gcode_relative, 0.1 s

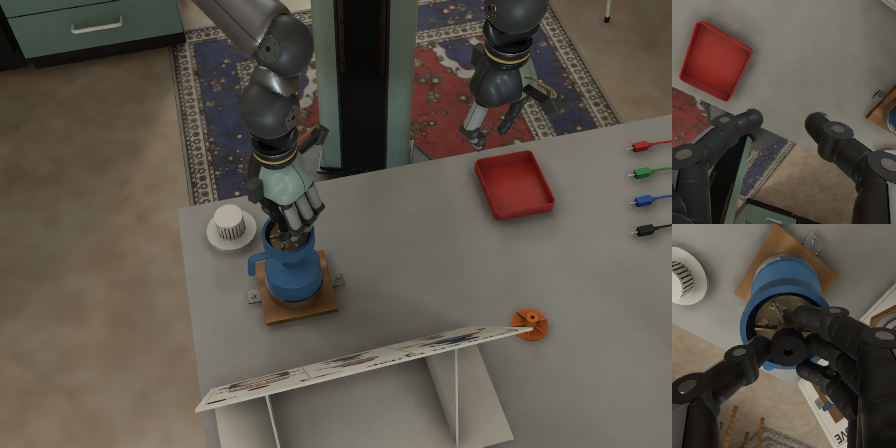R 611 -41 192, 1 0 -100, 50 86 0, 22, tips 0 -18 145, 23 15 146, 0 22 146, -23 16 146. L 486 251 278, 0 0 -100, 71 -70 0, 30, tips 0 25 145, 23 -102 129, 0 -23 147, -23 -102 129. Base. Camera 1291 156 1135, -58 -10 -81, -13 99 -3

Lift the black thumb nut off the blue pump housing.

T1 G91 G1 X0.5 Y0.0 Z0.0 A-0.2 B0.1 C11.5 S4.7
T1 M100 (thumb) 0.0 3.8 -2.8
T1 M100 (index) 0.0 -2.0 -1.1
T1 M100 (middle) 0.0 -2.7 -1.0
T1 M100 (ring) 0.0 -2.1 -1.1
T2 G91 G1 X0.0 Y0.0 Z0.0 A0.0 B0.0 C0.0 S30.8
